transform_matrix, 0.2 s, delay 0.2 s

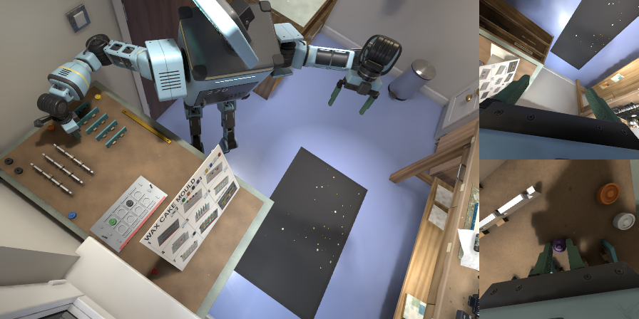R 44 -662 871, 1 0 -100, -92 -39 -1, 27. L 402 325 1279, 29 -17 -94, 51 86 0, 110. Base. Camera 746 -341 1974, -32 28 -90, 32 93 18
right matrix: 0.387 -0.922 0.011 0.044 -0.922 -0.387 0.004 -0.662 0.001 -0.012 -1.000 0.871; gripper: 0.027
left matrix: -0.811 0.508 0.290 0.402 0.479 0.861 -0.167 0.325 -0.335 0.003 -0.942 1.279; gripper: 0.110
base: 0.000 0.000 0.000

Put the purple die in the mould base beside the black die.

right matrix: 0.387 -0.922 0.011 0.049 -0.922 -0.387 0.004 -0.658 0.001 -0.011 -1.000 0.880; gripper: 0.014
